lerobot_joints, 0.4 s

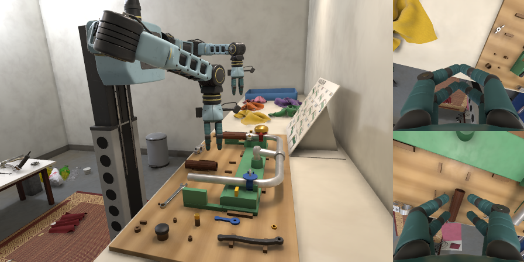R joints 84 51 -108 114 -103 72 -41, 405 -188 107, -1 -1 -100, 28 -96 1, 32, tips 19 -24 131, 19 24 131, -19 24 131, -19 -24 131. L joints 78 83 -84 115 -94 86 -43, 404 368 204, 0 0 -100, 25 -97 0, 0, tips 19 8 128, 19 -3 126, -19 -5 126, -19 7 127. Torso joints 748. Base. Camera 597 -934 364, -30 92 -26, 95 30 -6
{"right_j1.pos": 84.3, "right_j2.pos": 51.4, "right_j3.pos": -107.7, "right_j4.pos": 114.2, "right_j5.pos": -103.0, "right_j6.pos": 72.3, "right_j7.pos": -41.0, "right_grip.pos": 28, "right_thumb_x.pos": 18.6, "right_thumb_y.pos": -24.0, "right_thumb_z.pos": 131.2, "right_index_x.pos": 18.6, "right_index_y.pos": 23.8, "right_index_z.pos": 131.1, "right_middle_x.pos": -18.6, "right_middle_y.pos": 23.7, "right_middle_z.pos": 131.3, "right_ring_x.pos": -18.6, "right_ring_y.pos": -23.8, "right_ring_z.pos": 131.3, "left_j1.pos": 78.2, "left_j2.pos": 82.8, "left_j3.pos": -83.5, "left_j4.pos": 114.9, "left_j5.pos": -93.5, "left_j6.pos": 86.1, "left_j7.pos": -43.4, "left_grip.pos": 0, "left_thumb_x.pos": 18.6, "left_thumb_y.pos": 7.9, "left_thumb_z.pos": 128.0, "left_index_x.pos": 18.6, "left_index_y.pos": -3.4, "left_index_z.pos": 125.8, "left_middle_x.pos": -18.6, "left_middle_y.pos": -4.8, "left_middle_z.pos": 126.5, "left_ring_x.pos": -18.6, "left_ring_y.pos": 6.5, "left_ring_z.pos": 127.0, "t1.pos": 747.6, "forward.pos": 0.0, "left.pos": 0.0, "turn_left.pos": 0.0}

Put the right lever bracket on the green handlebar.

{"right_j1.pos": 83.6, "right_j2.pos": 39.2, "right_j3.pos": -111.5, "right_j4.pos": 121.6, "right_j5.pos": -108.2, "right_j6.pos": 71.5, "right_j7.pos": -64.5, "right_grip.pos": 28, "right_thumb_x.pos": 18.6, "right_thumb_y.pos": -23.6, "right_thumb_z.pos": 130.7, "right_index_x.pos": 18.6, "right_index_y.pos": 24.1, "right_index_z.pos": 131.2, "right_middle_x.pos": -18.6, "right_middle_y.pos": 23.8, "right_middle_z.pos": 131.5, "right_ring_x.pos": -18.6, "right_ring_y.pos": -24.2, "right_ring_z.pos": 131.3, "left_j1.pos": 78.3, "left_j2.pos": 82.9, "left_j3.pos": -83.5, "left_j4.pos": 114.9, "left_j5.pos": -93.5, "left_j6.pos": 86.2, "left_j7.pos": -43.4, "left_grip.pos": 0, "left_thumb_x.pos": 18.6, "left_thumb_y.pos": 1.6, "left_thumb_z.pos": 125.5, "left_index_x.pos": 18.6, "left_index_y.pos": 5.2, "left_index_z.pos": 121.4, "left_middle_x.pos": -18.6, "left_middle_y.pos": 2.7, "left_middle_z.pos": 121.6, "left_ring_x.pos": -18.6, "left_ring_y.pos": -1.5, "left_ring_z.pos": 122.1, "t1.pos": 747.2, "forward.pos": -0.1, "left.pos": -0.1, "turn_left.pos": 0.0}
